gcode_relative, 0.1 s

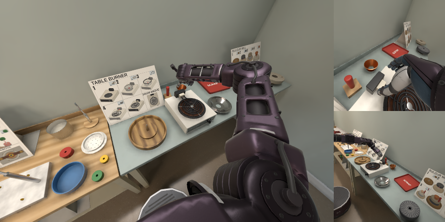R 603 -420 210, 43 7 -90, 15 -99 0, 61, tips 13 4 106, 18 77 106, 3 79 105, -10 79 102, -24 80 90. Base. Head -29 49. Camera 120 -41 637, 58 -31 -75, -48 -88 0

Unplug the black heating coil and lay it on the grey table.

G91 G1 X-0.2 Y-0.9 Z-16.2 A-0.1 B0.2 C-1.9 S60.7
M100 (thumb) 0.5 10.3 -0.1
M100 (index) 0.0 -5.2 0.3
M100 (middle) 0.0 -3.1 0.0
M100 (little) -0.1 -2.9 1.1
